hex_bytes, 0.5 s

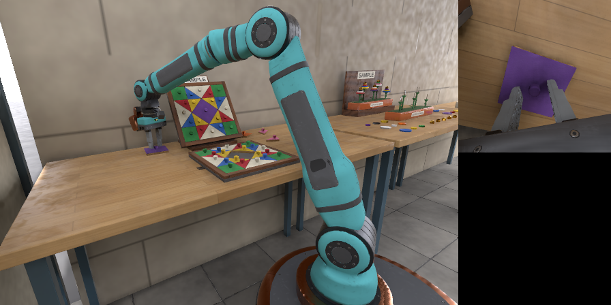R -325 255 986, 0 100 0, -54 0 -84, 36. Camera 286, -1 29 96, 100 4 0

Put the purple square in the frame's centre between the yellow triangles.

80C8028298008007FFE42
